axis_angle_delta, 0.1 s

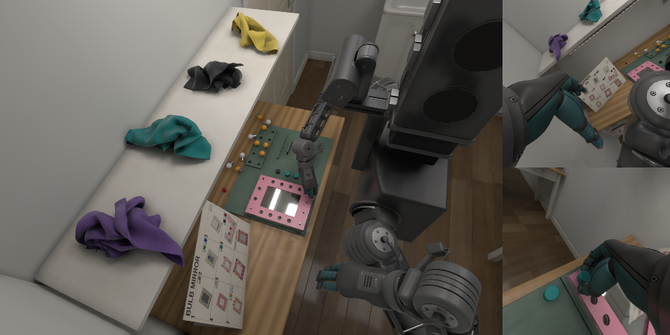R 253 -98 58, 1 0 -100, -51 86 0, 27, tips 15 26 124, 24 68 126, 6 68 125, -10 40 66. L 72 374 574, 0 0 -100, -100 0 0, 96, tips 15 12 123, 21 -106 124, 4 -106 125, -13 -107 122. Base. Camera 159 537 1250, 28 -47 -84, -93 -36 -11

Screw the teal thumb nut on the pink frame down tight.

right position: 0.0 0.1 0.0; rotation: 0.00 0.00 1.00 27.0; gripper: 2.7; thumb: -0.1 0.0 0.0; index: 0.0 0.0 0.0; middle: 0.0 0.0 0.0; ring: 0.0 0.1 0.0
left position: 0.0 0.0 0.0
